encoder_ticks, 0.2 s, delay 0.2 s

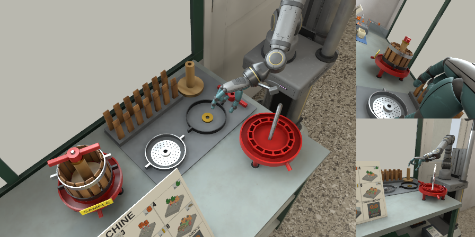R joints -42 9 -17 114 94 -41 -48, 557 106 207, 53 0 -85, 69 -57 44, 36, tips 13 6 105, 13 72 105, 6 37 63. Torso joints 532. Base. Camera 1070 502 1024, -38 -46 -80, -72 69 -6
1567,2154,1852,3343,3114,1586,1500,36,13,6,105,13,72,105,6,37,63,532,0,0,2048

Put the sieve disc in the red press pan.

1773,2411,1863,3086,3369,1753,1409,36,13,7,105,13,72,105,6,37,63,532,0,0,2048
